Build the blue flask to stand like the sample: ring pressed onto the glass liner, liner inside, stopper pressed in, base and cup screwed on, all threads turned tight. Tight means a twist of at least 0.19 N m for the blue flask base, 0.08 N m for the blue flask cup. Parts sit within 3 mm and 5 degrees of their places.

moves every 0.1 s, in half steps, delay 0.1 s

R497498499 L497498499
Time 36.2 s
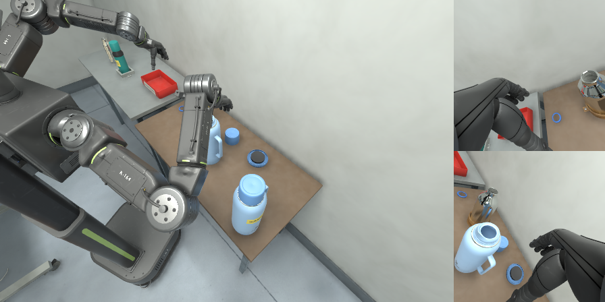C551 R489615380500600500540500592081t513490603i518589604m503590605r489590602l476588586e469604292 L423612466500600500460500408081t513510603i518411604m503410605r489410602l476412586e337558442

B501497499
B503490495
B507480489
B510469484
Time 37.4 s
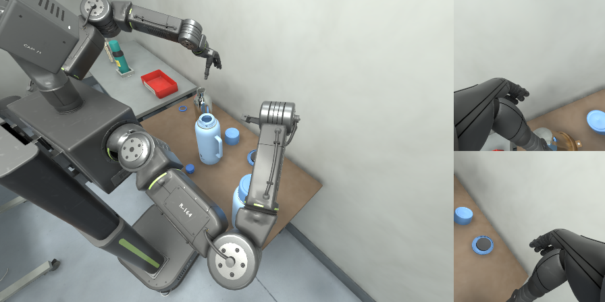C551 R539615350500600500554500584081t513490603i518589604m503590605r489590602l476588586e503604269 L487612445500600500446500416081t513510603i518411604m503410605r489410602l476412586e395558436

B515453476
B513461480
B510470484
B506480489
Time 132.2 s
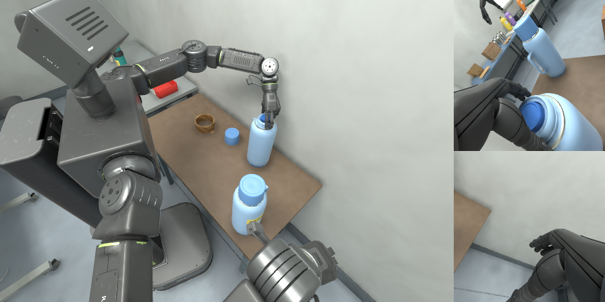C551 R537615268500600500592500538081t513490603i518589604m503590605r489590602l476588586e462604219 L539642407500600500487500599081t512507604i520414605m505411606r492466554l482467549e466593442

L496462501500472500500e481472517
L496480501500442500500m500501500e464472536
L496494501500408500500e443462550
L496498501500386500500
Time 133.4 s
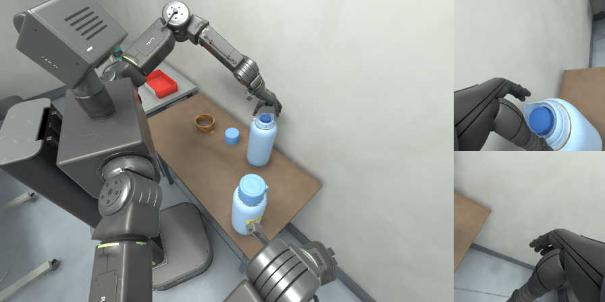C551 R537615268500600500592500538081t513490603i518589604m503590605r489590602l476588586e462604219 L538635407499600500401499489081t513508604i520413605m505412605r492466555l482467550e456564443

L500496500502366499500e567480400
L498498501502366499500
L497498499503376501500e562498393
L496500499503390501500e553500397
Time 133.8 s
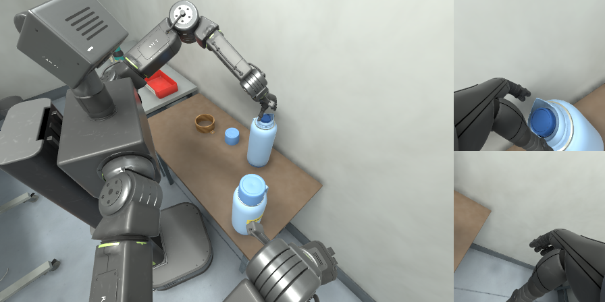C551 R537615268500600500592500538081t513490603i518589604m503590605r489590602l476588586e462604219 L539634407500600499438500422081t513508604i520413605m505412605r492466555l482467550e466560429

L495498498503422501500e536496415
L495498498501456502500
hold
L496498501500496500500
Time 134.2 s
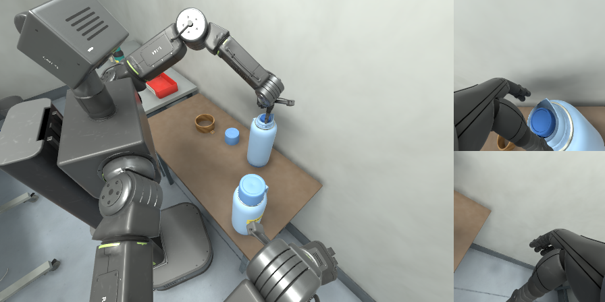C551 R537615268500600500592500538081t513490603i518589604m503590605r489590602l476588586e462604219 L539634407500600500485500401081t513508604i520413605m505412605r492466555l482467550e472560415

hold
hold
L497502499
L497518497
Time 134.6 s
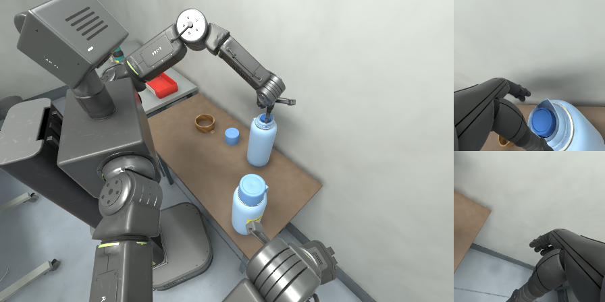C551 R537615268500600500592500538081t513490603i518589604m503590605r489590602l476588586e462604219 L539634407500600500487500401081t513508604i520413605m505412605r492466555l482467550e473560415

L497538497
L497550499
L498550501
L496534501
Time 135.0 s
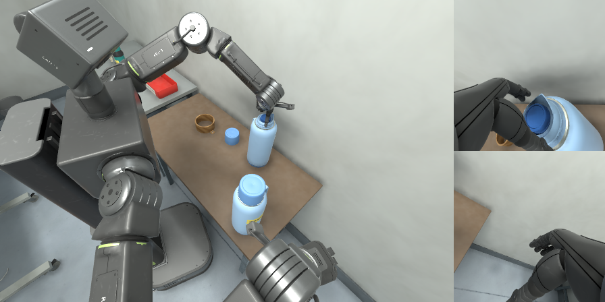C551 R537615268500600500592500538081t513490603i518589604m503590605r489590602l476588586e462604219 L539639407500600500487500401081t513508604i520413605m505412605r492466555l482467550e474563414

L496516501
hold
Lt500495501i500502501m500502500
Lt500489501i500508501m500508500
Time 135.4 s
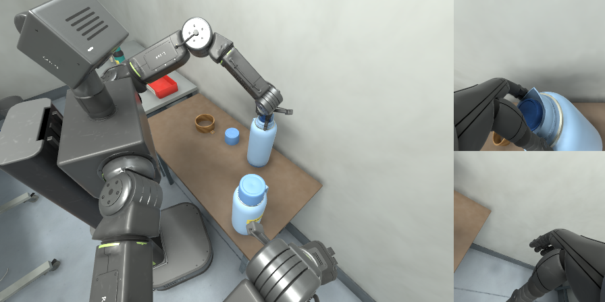C551 R537615268500600500592500538081t513490603i518589604m503590605r489590602l476588586e462604219 L539644407500600500487500401081t513508604i520413605m505412605r492466555l482467550e475565414

Lt500487500i500511500m500512500
Lt499490500i500510500m500512500
Lt499503499i500496499
Lt500487501i499503501m500505500r500500499l500500499
Lt501472499i499511501m500510499r500500498l501500498
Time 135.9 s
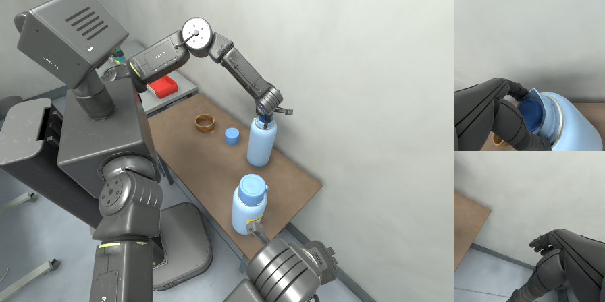C551 R537615268500600500592500538081t513490603i518589604m503590605r489590602l476588586e462604219 L539644407500600500487500401067t513501604i520421605m505422605r492466555l482467550e475565414

Lt502461495i499518501m500516498r500500497
Lt501464495m500517498l501499498
L496502501t501464494i498517500m500519497r500500498l501500498
L496504501500504500500r500500498l500500498
L496504501500520500500r500500498l500500498e495492504
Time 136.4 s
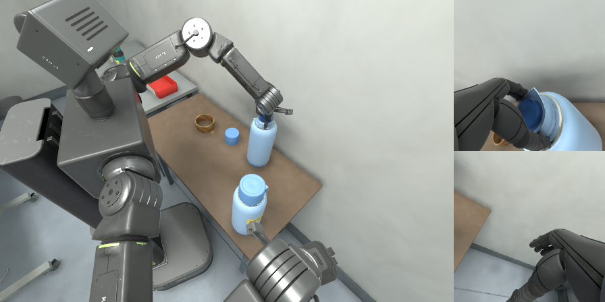C551 R537615268500600500592500538081t513490603i518589604m503590605r489590602l476588586e462604219 L539644407500600500487500401063t513497605i520421606m505422605r492466552l483467547e475565414

L496504501500542500500
L497504503500566500500t501465494r500500498l500499498e477486542
L496504501500582500500e469504575
L496504501500590500500e464518591
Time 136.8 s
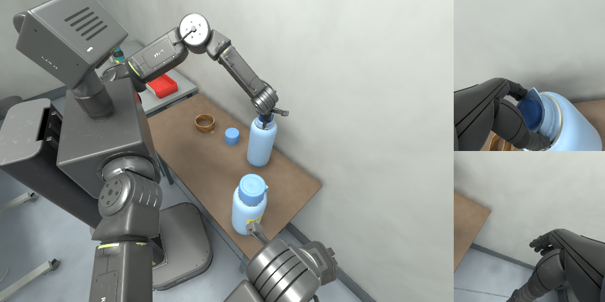C551 R537615268500600500592500538081t513490603i518589604m503590605r489590602l476588586e462604219 L539644406500600500468500405063t514497605i520421606m505422605r492467550l482467545e473563417

L497504503500594500500i499517500r500499499l500499499e458530597
L497504503500594500500
L496504501500596500500e453534584
L496504501500596500500
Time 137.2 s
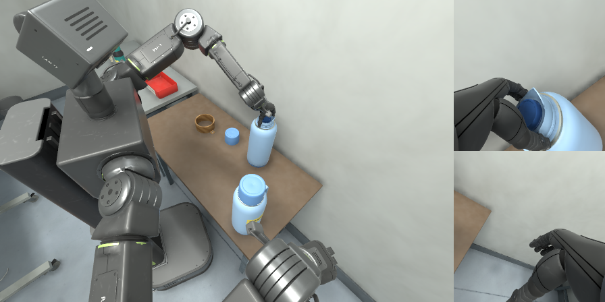C551 R537615268500600500592500538081t513490603i518589604m503590605r489590602l476588586e462604219 L539644407500600500424500435063t514497605i520422606m505422605r492466548l482465543e466566433

L497504503498596501500r500499499
L497504503498594501500
L497504503498594501500
L496504501500594500500
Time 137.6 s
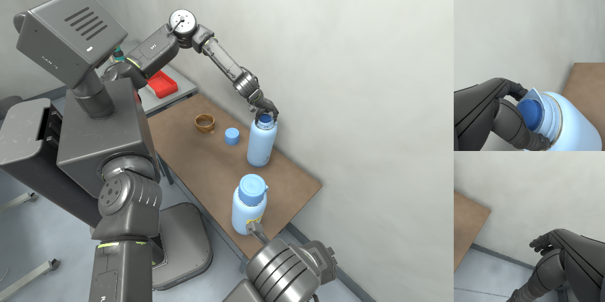C551 R537615268500600500592500538081t513490603i518589604m503590605r489590602l476588586e462604219 L539644407499600500400499493063t513497605i520422606m505422605r492465547l482465543e457571446

L497504503499594498500
L499504503497594499500
L499504503498594501500
L499504503498596501500
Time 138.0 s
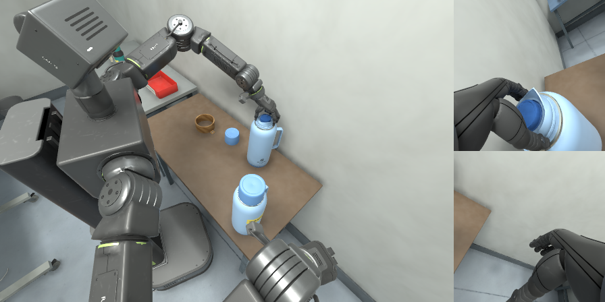C551 R537615268500600500592500538081t513490603i518589604m503590605r489590602l476588586e462604219 L538644407500600501408499540063t513497605i520422606m505422605r492465547l482465543e455577450

L499504503497596499500
L498504501497596499500e534564477
L498504501498594501500
Re500496500 L497504499498586501500e551524452
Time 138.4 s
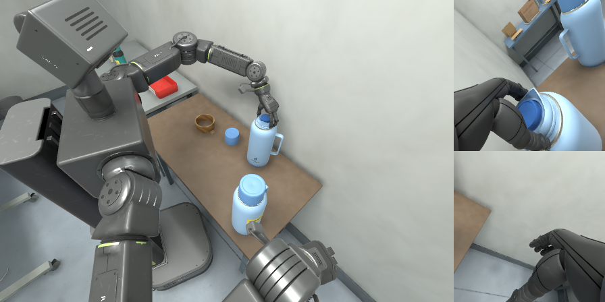C551 R537614268500600500592500538081t513490603i518589604m503590605r489590602l476588586e462603219 L539644407500600500449500586063t513497605i520422606m505422605r492465547l482465543e460592448

L497504499498572501500
L497502499500546500500
hold
L496502501500508500500t500464494m501518498r499499499
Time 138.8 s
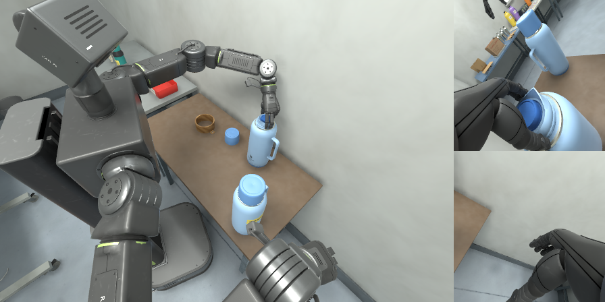C551 R537615268500600500592500538081t513490603i518589604m503590605r489590602l476588586e462603219 L539644407500600500484500599063t513497605i520422606m505422605r492465547l482465543e465594443

hold
hold
hold
L497500499t501473497i499512500m500514498
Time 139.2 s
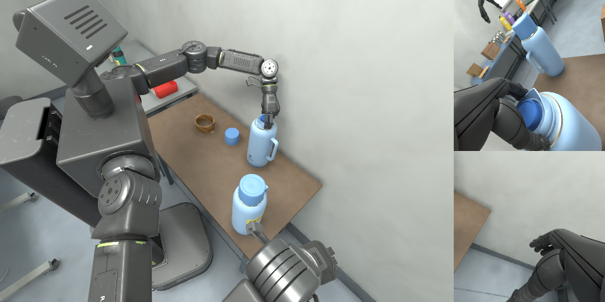C551 R537615268500600500592500538081t513490603i518589604m503590605r489590602l476588586e462603219 L539644407500600500487500599063t512497605i520422606m505422605r491464547l482465543e466594442

Lt500491500i499504500m500505500
Lt500501500i500499500m500499500
Li500498500
Lt500501500i500498500m500498500
Lt500501500i500498500m500497500
Lt500502500i500497500m500496500
Li500499500
Lm500496500
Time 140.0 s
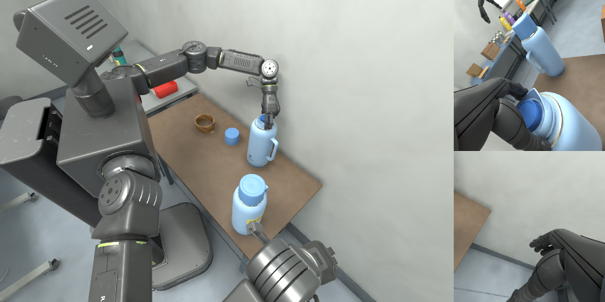C551 R537615268500600500592500538081t513490603i518589604m503590605r489590602l476588586e462603219 L539644407500600500487500599071t512502604i521418606m505419605r491464547l482465543e466594442

hold
L496496501t500503500i500499500m500498500r500500501l500501502
L496480501t500504500i499497500r500502505l500501503
L497460503r500501504
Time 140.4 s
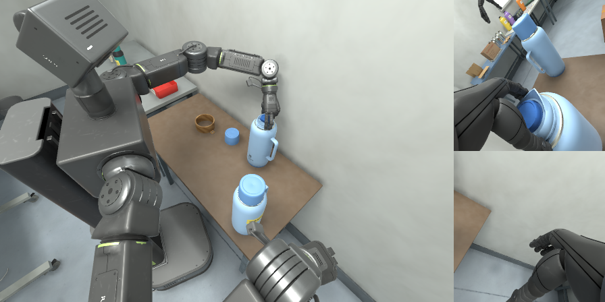C551 R537615268500600500592500538081t513490603i518589604m503590605r489590602l476588586e462603219 L539644407500600500487500599074t512504604i521418606m505415605r491464547l482466544e466594442

L496446501t500503499i500496499m500497500l501502503
L498446501500494500500r501502503l501501503
L496462501500470500500i500498500m500498500r501502503l501501502e481474519
L498480501500442500500e461468535
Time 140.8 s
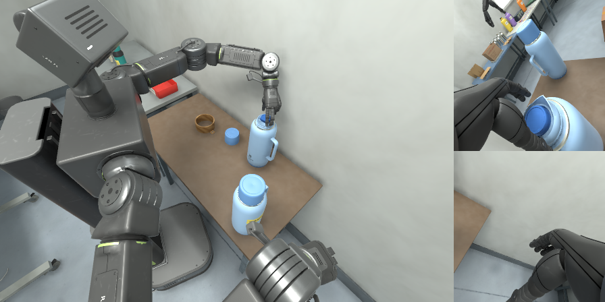C551 R537615268500600500592500538081t513490603i518589604m503590605r489590602l476588586e461603219 L539637407500600500487500599081t512508604i520413605m505413605r491466552l482468548e466591443

L497494503500408500500r500500501l500500501e441462550
L496498501499386498500
L496498501499374498500r500499501e447418525
L495498498499374496500l500500501
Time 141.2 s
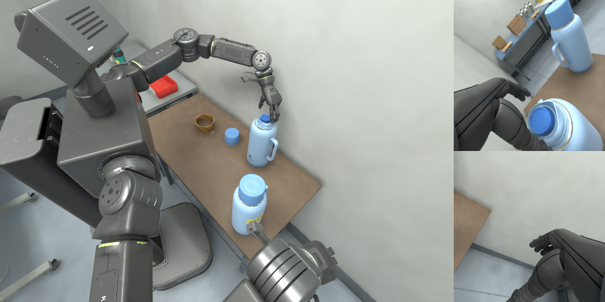C551 R537615268500600500592500538081t513490603i518589604m503590605r489590602l476588586e462603219 L539635407499600501444498583081t512508604i520413605m505412605r492467554l482468549e458584449

L496498499497386499500
L497496499497402499500r499500501e498426471
L498496501497434499500
hold
